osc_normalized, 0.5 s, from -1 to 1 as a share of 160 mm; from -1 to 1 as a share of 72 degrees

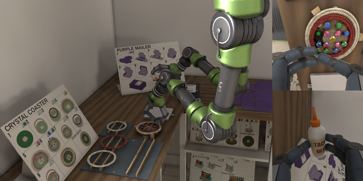R 579 -382 932, 90 38 -21, 18 12 98, 26, tips 0 -22 145, 12 22 147, -12 22 146. L 450 -43 829, 0 0 -100, 100 -5 0, 0, tips 0 9 130, 12 -10 132, -12 -5 129. Base. Camera -30 1235 1546, 38 -84 -38, -92 -39 -5

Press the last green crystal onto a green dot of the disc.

[0.000, 0.000, 0.000, 0.000, 0.000, 0.000, 0.82, 0.000, 0.000, 0.000, 0.000, 0.000, 0.000, 0.000, 0.000, 0.000, -0.002, 0.127, -0.092, 0.000, 0.000, 0.000, 1.00, 0.000, 0.000, 0.000, 0.000, 0.000, 0.000, 0.000, 0.000, 0.000, 0.000, 0.000, 0.000]
